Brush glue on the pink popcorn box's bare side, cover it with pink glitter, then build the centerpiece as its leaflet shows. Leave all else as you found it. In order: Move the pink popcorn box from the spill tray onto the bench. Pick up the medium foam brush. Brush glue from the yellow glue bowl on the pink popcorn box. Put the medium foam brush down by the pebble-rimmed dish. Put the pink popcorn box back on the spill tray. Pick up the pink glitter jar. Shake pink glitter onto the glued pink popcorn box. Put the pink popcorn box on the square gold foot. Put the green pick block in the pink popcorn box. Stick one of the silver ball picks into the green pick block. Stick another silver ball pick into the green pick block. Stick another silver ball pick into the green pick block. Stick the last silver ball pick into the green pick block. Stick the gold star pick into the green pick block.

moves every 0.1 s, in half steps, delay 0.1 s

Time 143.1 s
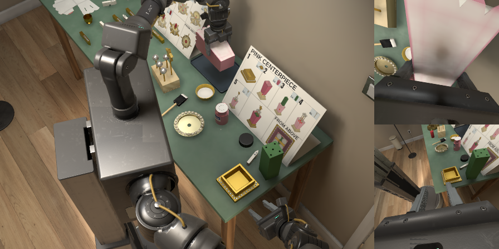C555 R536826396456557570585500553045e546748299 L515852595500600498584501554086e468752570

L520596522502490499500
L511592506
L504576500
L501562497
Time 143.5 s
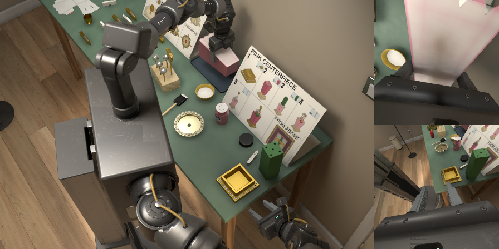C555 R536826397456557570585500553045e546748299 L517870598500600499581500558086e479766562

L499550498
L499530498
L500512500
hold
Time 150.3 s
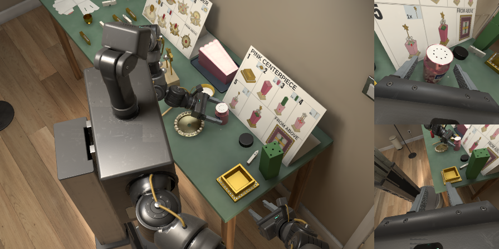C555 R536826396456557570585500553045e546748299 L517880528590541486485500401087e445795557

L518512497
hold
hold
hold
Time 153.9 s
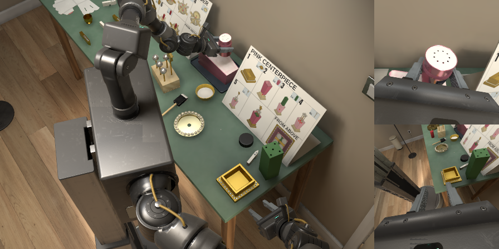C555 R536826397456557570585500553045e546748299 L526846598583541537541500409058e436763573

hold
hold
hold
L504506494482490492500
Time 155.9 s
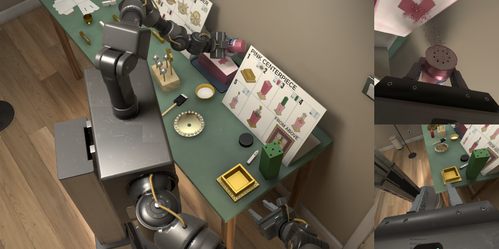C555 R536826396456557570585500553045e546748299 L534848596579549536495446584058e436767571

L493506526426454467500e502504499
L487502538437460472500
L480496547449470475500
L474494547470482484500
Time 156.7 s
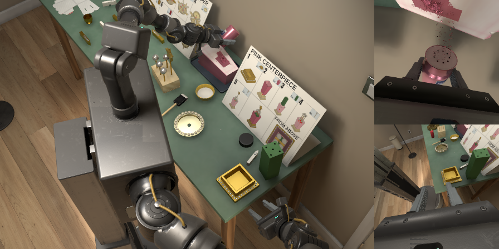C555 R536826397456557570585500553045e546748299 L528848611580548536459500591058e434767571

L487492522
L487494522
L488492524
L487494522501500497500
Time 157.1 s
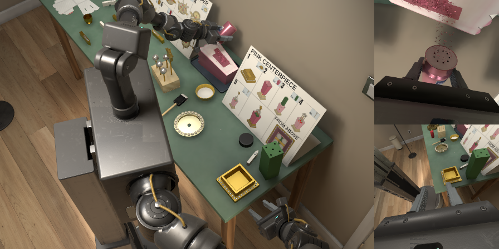C555 R536826397456557570585500553045e546748299 L525847615581547536459500591058e433766572

L487494522
L487494522
L487492522
L484494519502498499500
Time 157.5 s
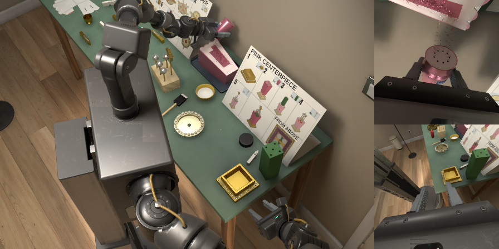C555 R536826397456557570585500553045e546748299 L522846621581546536459500591058e432766572

L481494516
L479494511
L477496503
L477500490498500501500
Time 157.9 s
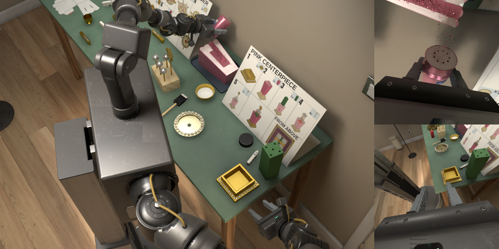C555 R536826397456557570585500553045e546748299 L518845623581545537459500591058e431765572

L477500486
L479498485499502503500
L478500483
L480500482499500503500
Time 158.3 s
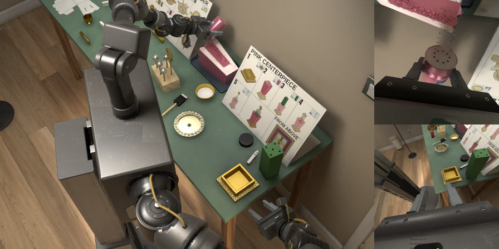C555 R536826397456557570585500553045e546748299 L514845620581547536459500591058e427762572

L485502480
L496502480
L508504477
L515504479
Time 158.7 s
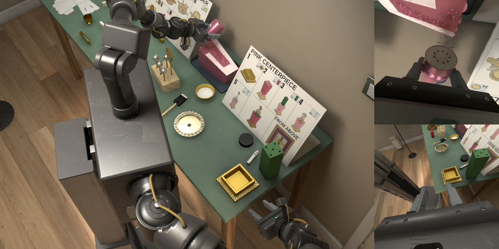C555 R536826397456557570585500553045e546748299 L512846616580548536459500591058e426761572

L520504479
L518502480
L517504478
L517504478
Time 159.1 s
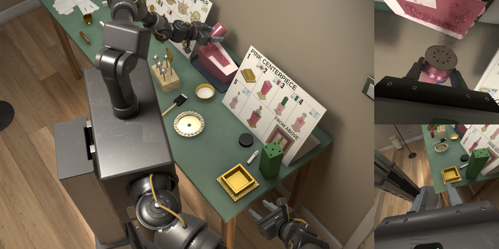C555 R536826397456557570585500553045e546748299 L516847612580548536459500591058e427762572

L516504481
L516504481
L517504478
L518504480
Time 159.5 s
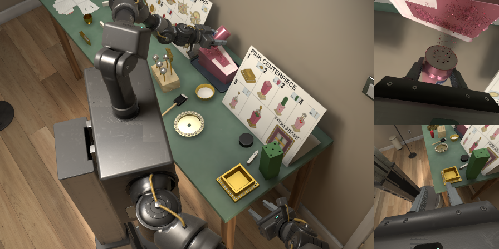C555 R536826397456557570585500553045e546748299 L520848608580548536459500591058e429764572

L518502480
L518502480
L517502478
L515504479e515506500
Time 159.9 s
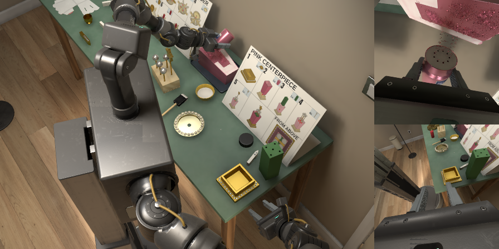C555 R536826397456557570585500553045e546748299 L523849604580548536459500591058e430765572

L516504481
L518504480
L516504481
L510502487
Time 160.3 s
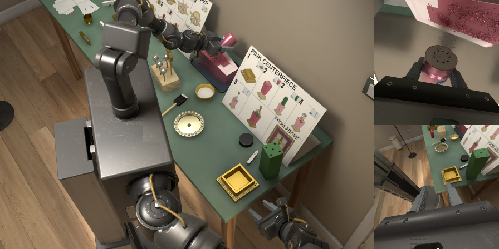C555 R536826397456557570585500553045e546748299 L526850600580548536459500591058e432766572

hold
hold
hold
L499498498
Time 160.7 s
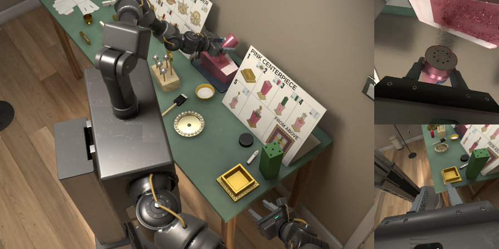C555 R536826397456557570585500553045e546748299 L527850599580548536459500591058e433767571

L505500491
L513502484
L517504478
L517504478
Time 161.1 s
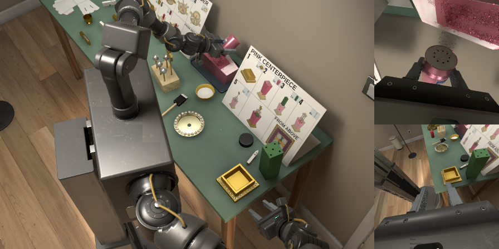C555 R536826397456557570585500553045e546748299 L529850597580548536459500591058e434768571

L515504479
L516504481
L516504481
L518504480
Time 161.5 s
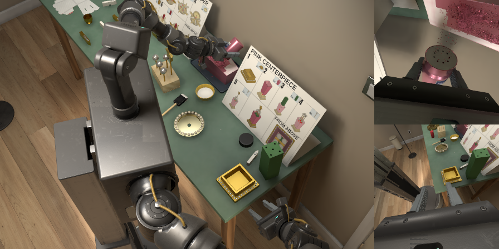C555 R536826397456557570585500553045e546748299 L532851593580548536459500591058e435770571

L517504478
L518504480
L520502490
L523500499
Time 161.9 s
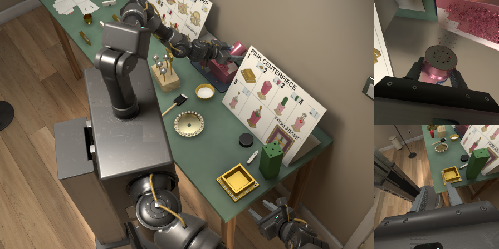C555 R536826396456557570585500553045e546748299 L536852589580548536459500591058e438772570

L524498505501502497500
L522498511
L519498516503500497500
L518496518
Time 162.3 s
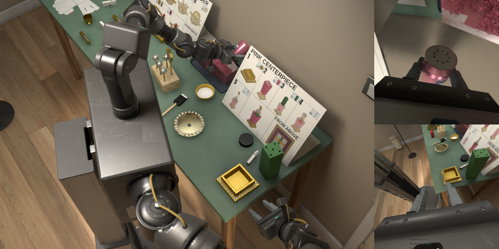C555 R536826397456557570585500553045e546748299 L541852591581546536460500591058e441774569

L510494520500500496500
L501492523500500496500
L492494523
L487494522
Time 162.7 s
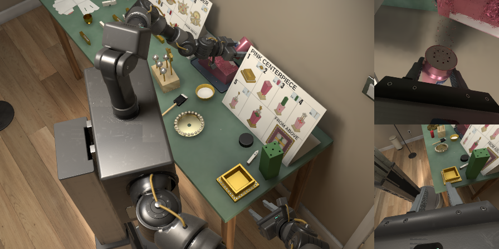C555 R536826396456557570585500553045e546748299 L542851596582544536460500591058e441775569

L485492521501500497500
L487492522
L487494522501500497500
L487494522
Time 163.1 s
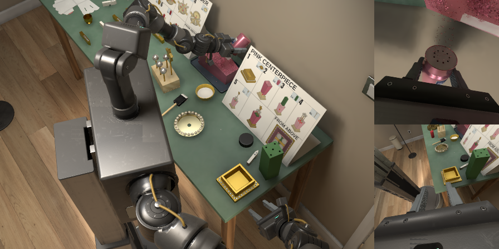C555 R536826396456557570585500553045e546748299 L540850600583543536460500592058e440774569

L485494521
L486492523501500497500
L485492521
L487492520501500497500
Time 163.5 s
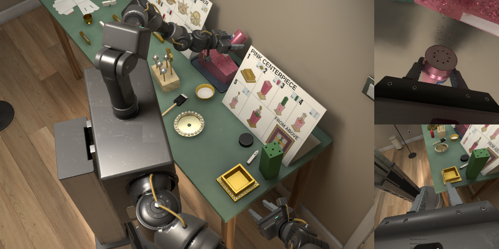C555 R536826397456557570585500553045e546748299 L536849605583542536460500592058e438773569

L487494522
L487494522502500499500
L485494521
L485492521501500497500
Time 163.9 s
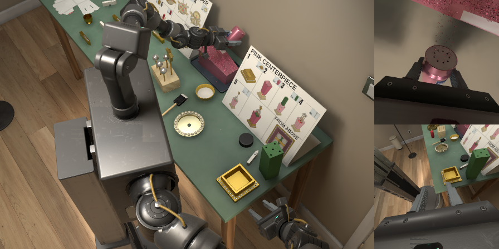C555 R536826397456557570585500553045e546748299 L534848609584541537460500592058e437772570

L487492520
L486492523501498497500
L486494523
L487494522501500497500
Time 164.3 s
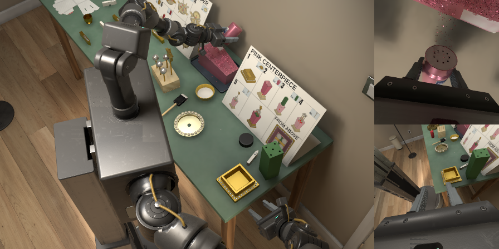C555 R536826397456557570585500553045e546748299 L531847613584539537459500591058e436772570

L487494522
L487494520501500497500e503496501
L486492523
L487492522501500497500
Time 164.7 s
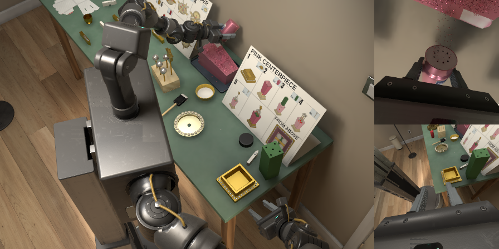C555 R536826397456557570585500553045e546748299 L528845619585538538459500591058e436771570

L485492521
L487494520501500497500
L486492523
L487496520502500499500
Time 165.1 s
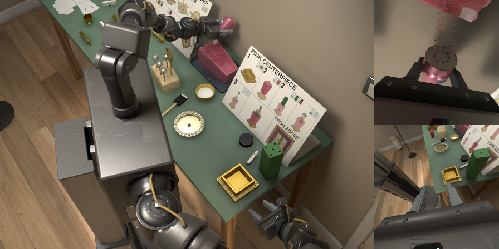C555 R536826397456557570585500553045e546748299 L526844623585536538459500591058e435772570

L484494519
L481496512
L477496501502502506500
L478498487508506510500
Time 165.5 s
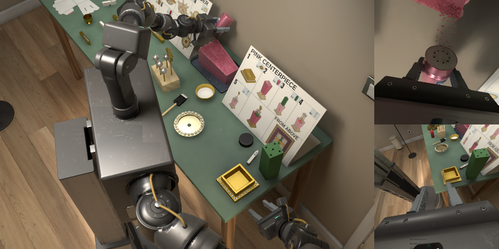C555 R536826397456557570585500553045e546748299 L522844626585537538460499592058e434771570

L486494482529514518500
L498494479548522524500
L506492478566530529500
L507494475576536534500
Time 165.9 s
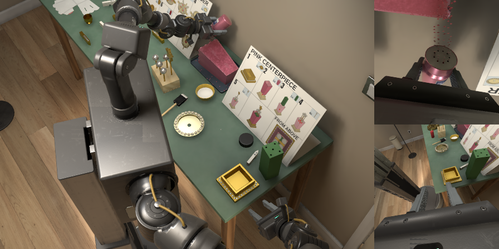C555 R536826396456557570585500553045e546748299 L521843622584539538476465591058e432767571

L505494476579538535500
L502498478579538535500
L496502480579538535500
L495504483580538537500
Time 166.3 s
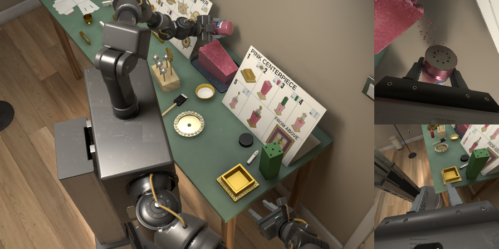C555 R536826396456557570585500553045e546748299 L521843617584539537511420559058e431765572

L493504488581538536500e508492503
L493506492581538534500
L490506497579538535500
L489508500574534535500
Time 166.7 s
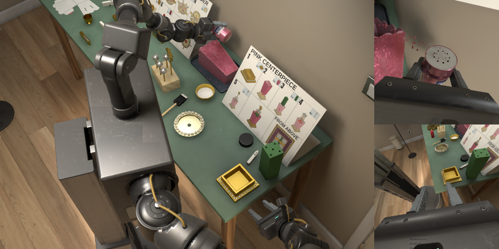C555 R536826397456557570585500553045e546748299 L520844616584540537542409501058e432764572

L492504501548522522500
L496502500518510508500
hold
L499498498500500500500
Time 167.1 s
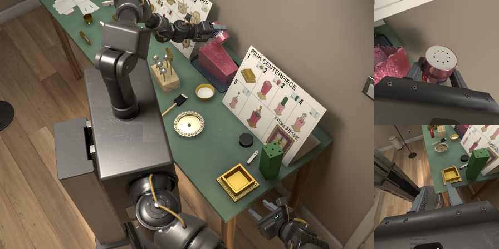C555 R536826397456557570585500553045e546748299 L518845616584540537550416478058e433764572

hold
hold
L500498500505502502500
L495500504532514515500
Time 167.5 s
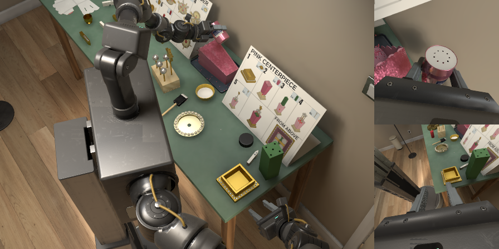C555 R536826396456557570585500553045e546748299 L518845616584540537550416478058e432764572

L490500508561528527500
L486498512576536534500
L484498515579538535500
L484496519577538536500
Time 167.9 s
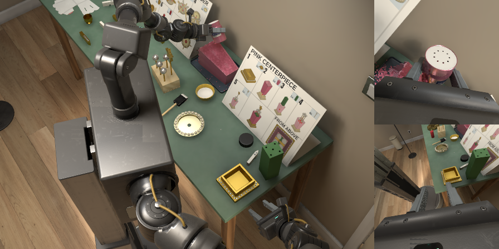C555 R536826397456557570585500553045e546748299 L516844618583540538555445437058e432763572

L484492519572536533500
L488490518561528527500
L492492512545522521500
L496496506524512512500
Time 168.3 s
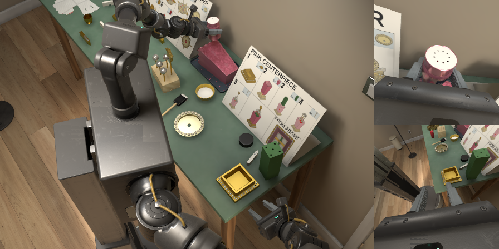C555 R536826397456557570585500553045e546748299 L514843622583541538543496410058e432762573

hold
L500500500502500499500
hold
hold
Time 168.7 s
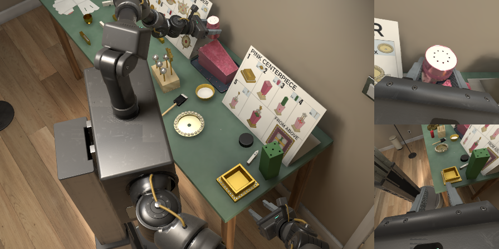C555 R536826397456557570585500553045e546748299 L513843622583541538541500409058e432762573

hold
hold
hold
L502500467500506500500
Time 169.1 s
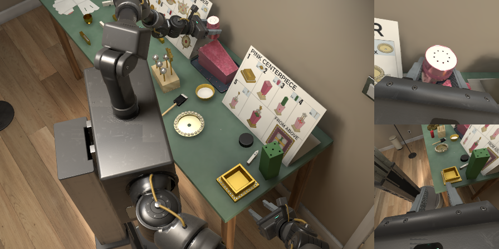C555 R536826397456557570585500553045e546748299 L513843622583540538541500409058e432762573

L505500433500512500500
L509502404500516500500
L510502390500518500500e494486502
L511502383498518501500
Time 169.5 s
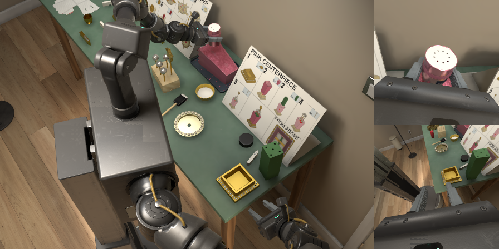C555 R536826397456557570585500553045e546748299 L515844605586541530532501405058e430760573

L511504383498520501500
L509508384500522500500
L507512383499522498500
L505518384499522498500
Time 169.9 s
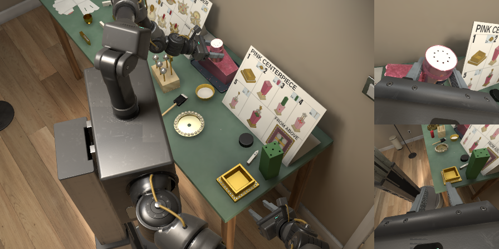C555 R536826397456557570585500553045e546748299 L517845581589541517519500402058e430760573

L504522386500520500500
L503526384500522500500
L503526384500522500500e525534492
L501526385500522500500e529536491
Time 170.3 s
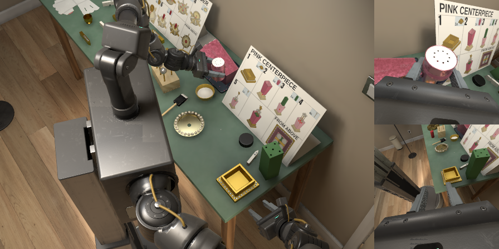C555 R536826396456557570585500553045e546748299 L517850558591541504504501400058e433766572

L503526384498522501500e530540488
L499530386498520501500e531544485
L501534392499520498500e531552481
L505558416500516500500
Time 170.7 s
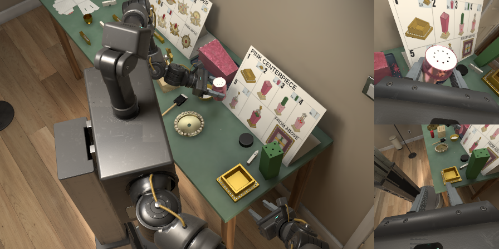C555 R536826396456557570585500553045e546748299 L517857535591541491490500401058e439775569

L511582448500510500500
L510590477
L507586491
L503570501
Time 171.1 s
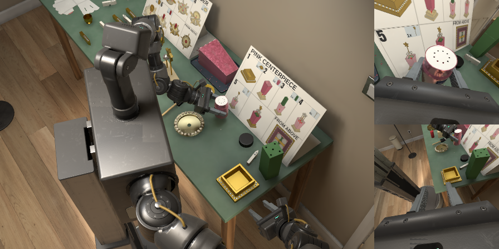C555 R536826397456557570585500553045e546748299 L519874527590541486485500401058e445790561

L500552500
L497530499
hold
hold
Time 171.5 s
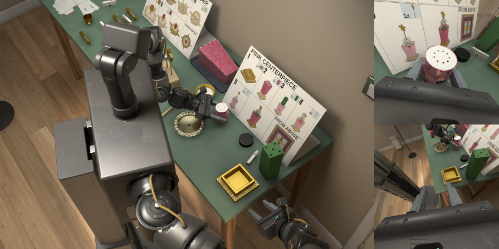C555 R536826396456557570585500553045e546748299 L519881527590541487485500401058e446796557

hold
hold
L500500500
L501504502
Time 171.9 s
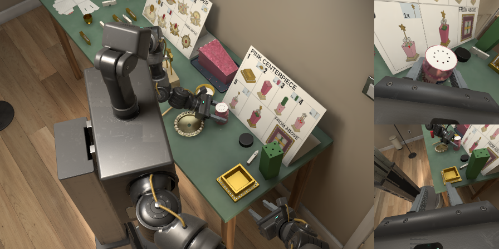C555 R536826396456557570585500553045e546748299 L519881528590541487485500401058e446796557

L501508502
L500510500
L500510500499500498500
L500500500500500500500
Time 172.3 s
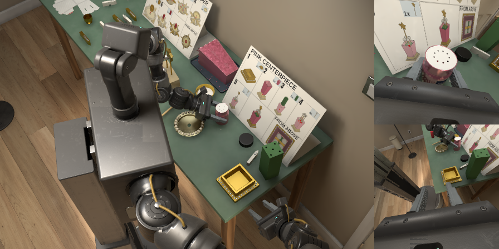C555 R536826396456556570585500553045e546748299 L520882528590540487485500401058e446797556

hold
L500500500
hold
hold
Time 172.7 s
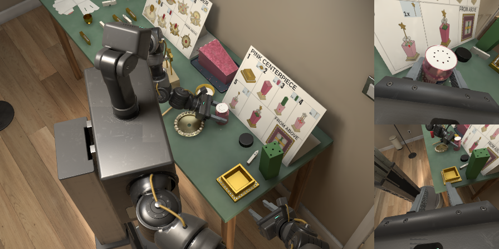C555 R536827397456557570585500553045e546748299 L520882528590541486485500401058e446797556

hold
L500500500500500500532
L500500500
hold
